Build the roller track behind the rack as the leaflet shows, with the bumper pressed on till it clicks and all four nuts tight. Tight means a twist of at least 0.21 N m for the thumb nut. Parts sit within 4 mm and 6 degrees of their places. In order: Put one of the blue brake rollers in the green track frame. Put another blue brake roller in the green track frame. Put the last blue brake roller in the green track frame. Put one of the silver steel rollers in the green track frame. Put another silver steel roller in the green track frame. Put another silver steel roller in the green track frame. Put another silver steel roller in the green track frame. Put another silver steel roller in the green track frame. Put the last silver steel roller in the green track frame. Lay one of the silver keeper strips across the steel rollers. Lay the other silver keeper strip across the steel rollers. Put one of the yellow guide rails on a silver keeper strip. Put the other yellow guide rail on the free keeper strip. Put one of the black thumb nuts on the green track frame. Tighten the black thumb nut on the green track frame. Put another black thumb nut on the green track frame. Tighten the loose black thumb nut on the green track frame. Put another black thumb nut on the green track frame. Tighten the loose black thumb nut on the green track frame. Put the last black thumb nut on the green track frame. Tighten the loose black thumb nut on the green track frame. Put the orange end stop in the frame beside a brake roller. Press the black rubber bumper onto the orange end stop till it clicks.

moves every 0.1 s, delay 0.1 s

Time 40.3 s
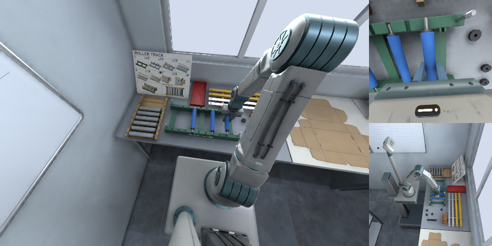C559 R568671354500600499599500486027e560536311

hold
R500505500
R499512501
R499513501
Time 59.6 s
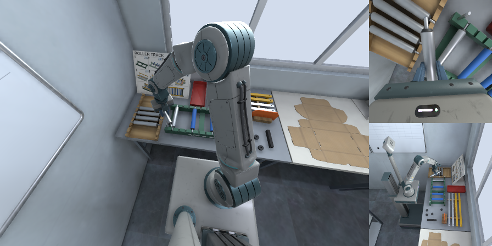C559 R474656359500600500592500540027e519537312

R544502513499532500500
R538511512500528500500
R531521510500523500500
R520530507500516500500
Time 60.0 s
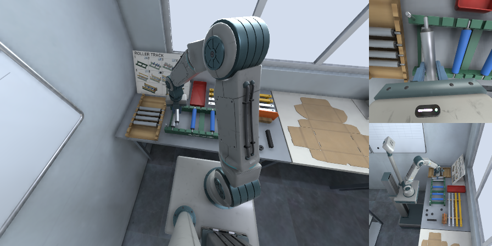C559 R490657363500600499600500501027e524536312

R511532504500509500500
R505526501
R501517500
R500508500
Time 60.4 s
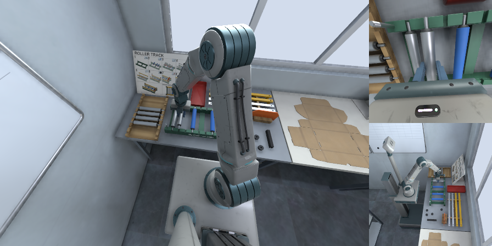C559 R496670365500600499599500485027e523541319

R500502500
hold
hold
R500505500500500499500
R500511500
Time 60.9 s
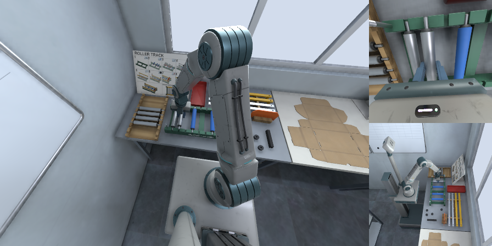C559 R496672365500600499599500485027e522542320

R499513500
R500510500
R500505499
hold
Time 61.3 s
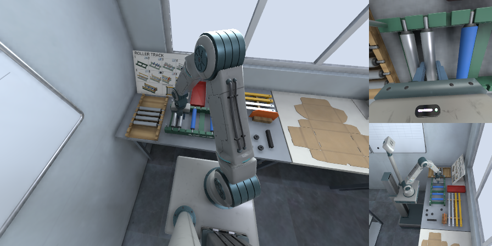C559 R496677365501600499599499485027e520545322

hold
hold
R500500500500500500515
R500500500500500500504
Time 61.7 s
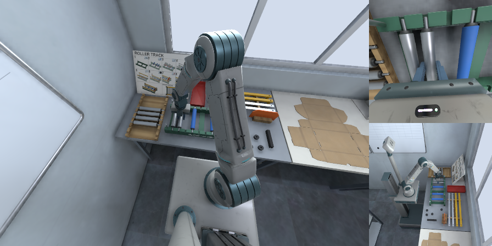C559 R496677365501600499599499485027e520545323

hold
hold
R500499500
R501490500
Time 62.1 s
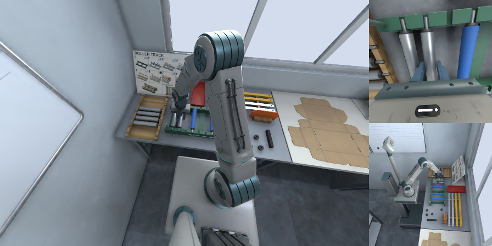C559 R496677365501600499599499485031e520545323

R500479500
R500464499e513481482
R497454499500498500500
R485457498500488500500
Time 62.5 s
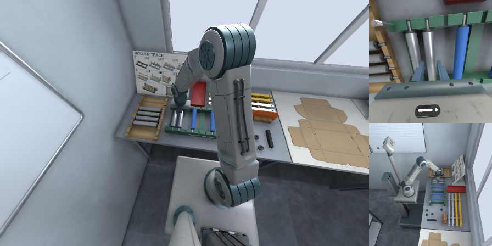C559 R496666365501600499599499486031e523541318

R470470495500477500500
R460485494499470499500
R457495494499468500500
R457500494500467500500
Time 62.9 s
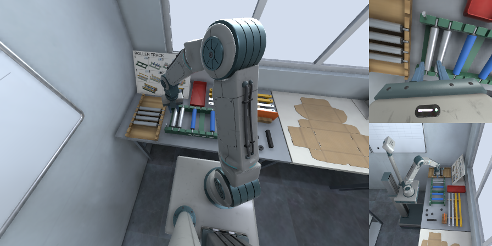C559 R483655363501600499598499519031e523536313

R457501494500467500500
R456500493500467500500
R456500493500467501500
R457500493500467501500
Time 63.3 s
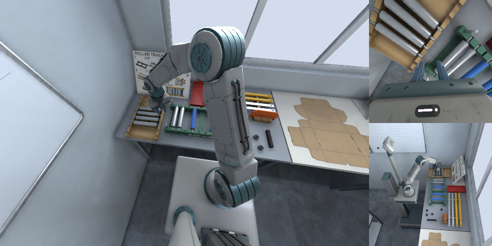C559 R465656361501600499578500563031e517541316

R457500493500467500500
R457501494500468500500
R459503494500469500500
R466511495500473500500
